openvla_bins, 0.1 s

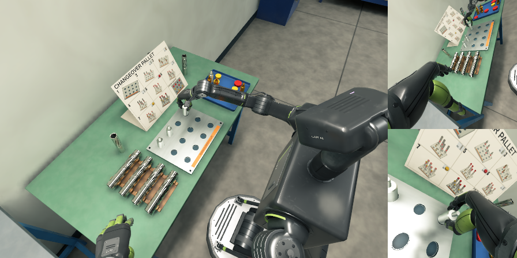R -48 -118 1163, 1 55 83, -81 -49 33, 24, tips 17 27 124, 24 65 126, 7 67 125, -10 43 56, -22 42 51. L -168 306 566, 0 55 84, 25 81 -53, 96, tips 15 12 123, 21 -106 124, 4 -106 125, -13 -107 122, -28 -104 102. Base. Camera 977, 0 -56 -83

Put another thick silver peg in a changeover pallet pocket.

128 129 130 128 128 128 25 128 128 128 128 128 128 128 128 128 128 128 128 128 128 128 128 128 128 128 128 128 255 128 128 128 128 128 128 128 128 128 128 128 128 128 128 128 128 128 128
